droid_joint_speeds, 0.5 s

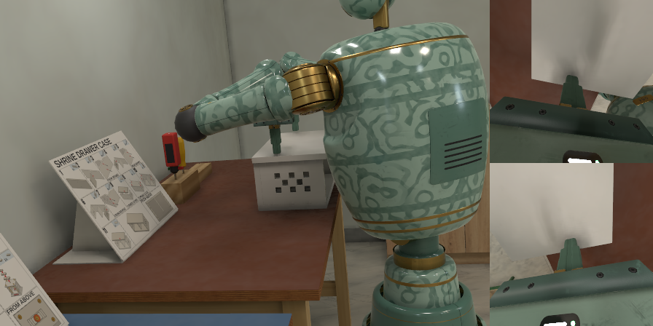R joints 88 3 -55 47 108 -134 -52, 630 -87 985, 0 2 -100, 67 74 1, 0. L joints 82 40 -67 129 138 -137 94, 379 152 981, 0 0 -100, -68 -74 0, 0. Torso joints 292. Base. Camera -1016 1014 1297, 86 -47 -21, -49 -86 -11

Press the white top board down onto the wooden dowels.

[-0.03, -0.09, 0.00, -0.19, -0.19, 0.19, -0.21, 1.00, -0.15, 0.00, 0.03, -0.03, -0.13, -0.01, -0.07, 0.99, 0.001, 0.000, 0.000, 0.000]
